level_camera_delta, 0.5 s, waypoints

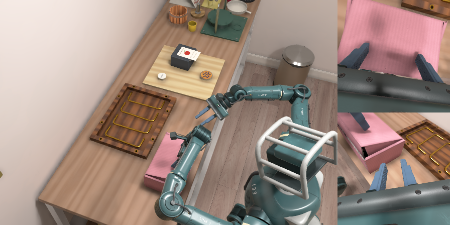R 146 1293 1016, -80 48 -37, -55 -31 78, 30. L 47 1297 830, -37 92 15, 37 0 93, 100. Base. Camera 1436, 0 77 63, 100 0 0

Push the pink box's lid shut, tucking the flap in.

R494507613536523494500 L508536496499499497500 B500500500
